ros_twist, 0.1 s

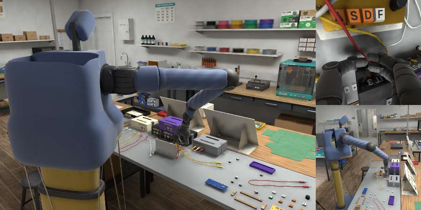R 664 -449 30, 19 24 -95, 58 76 31, 0, tips 0 -13 158, 15 5 160, -15 10 159. Base. Camera -1071 -642 890, 93 19 -30, 20 -98 -1

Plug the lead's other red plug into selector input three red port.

twist: {linear: {x: -0.017, y: 0.005, z: -0.008}, angular: {x: 0.00, y: 0.00, z: 0.00}}
gripper: {position: 0.000}
thumb: {thumb_x: 0.000, thumb_y: 0.000, thumb_z: 0.000}
index: {index_x: 0.000, index_y: 0.000, index_z: 0.000}
middle: {middle_x: 0.000, middle_y: 0.000, middle_z: 0.000}
cmd_vel: {linear: {x: 0.000, y: 0.000}, angular: {z: 0.00}}
